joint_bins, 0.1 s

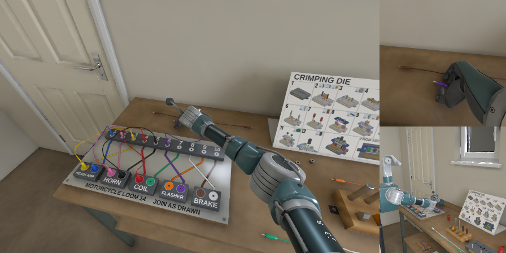R joints 66 -3 -78 54 32 -47 91, 696 218 847, 11 54 -84, 98 -19 0, 11, tips 18 28 106, 17 65 108, 6 43 74, -10 40 66, -21 39 60. Torso joints 666. Base. Camera 133 19 1391, 70 18 -69, 24 -97 0

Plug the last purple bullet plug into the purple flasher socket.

128 128 128 128 128 128 128 13 129 130 128 129 126 128 128 128 128 128 128 128 128 128 128 128 128 128 128
